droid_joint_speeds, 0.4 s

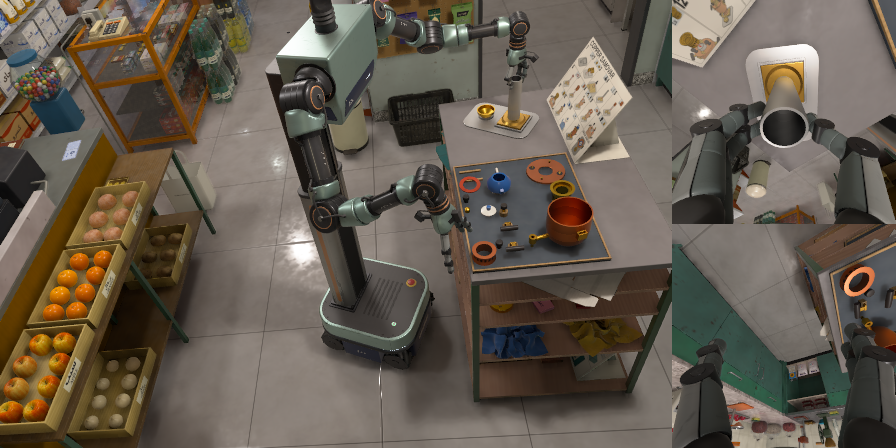R joints 14 28 110 29 -104 -81, 521 -350 1143, 29 0 -96, 0 100 0, 126, tips 0 -75 146, 12 74 147, -12 74 147. L joints 24 45 61 40 -93 49, 485 589 1058, 0 0 -100, -36 -93 0, 39, tips 0 30 145, 12 -27 146, -12 -26 146. Torso joints 945. Base. Camera 809 -1277 2268, -41 58 -70, 89 40 -19

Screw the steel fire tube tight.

[0.00, 0.00, 0.00, 0.00, 0.00, 0.00, 0.00, 0.000, 0.000, 0.000, 0.000, 0.000, 0.000, 0.000, 0.000, 0.000, 0.01, -0.01, 0.00, -0.02, -0.01, -1.93, 0.80, 0.000, 0.000, 0.000, 0.000, 0.000, 0.000, 0.000, 0.000, 0.000, 0.000, 0.000, 0.000, 0.000]
